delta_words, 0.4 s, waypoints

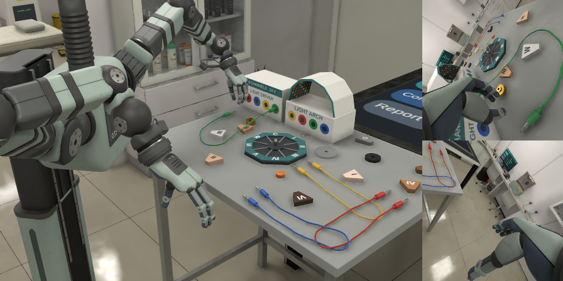R -60 517 743, 0 100 0, 88 0 -48, 81, tips 13 -10 103, 18 89 104, 3 90 105, -11 90 102. L 76 643 1610, 5 100 7, -61 -2 79, 23, tips 13 -22 104, 20 -57 106, 5 -58 106, -8 -34 54. Base. Camera 718, -1 45 89, 100 3 0

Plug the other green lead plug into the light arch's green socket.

R right 0 L left 35 down 8 away 21 tipnear 4 ccw 1 tipleft 2 open 1t500500500i500500500m500500500r500500500 B500500500
